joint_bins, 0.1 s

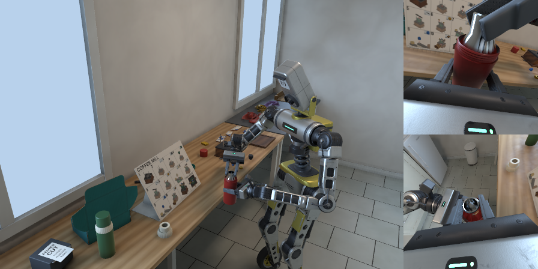R joints 33 24 -40 119 -140 69 6, 463 2 220, 52 63 -58, 77 -63 0, 35. L joints 11 21 -30 101 -101 37 -56, 462 -5 133, 46 -86 -21, -88 -47 0, 69. Torso joints 466. Base. Camera 1193 1207 1010, -39 -84 -38, -91 42 1

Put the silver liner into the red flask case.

128 128 128 129 127 129 129 63 127 128 128 129 128 128 128 134 128 142 128 135
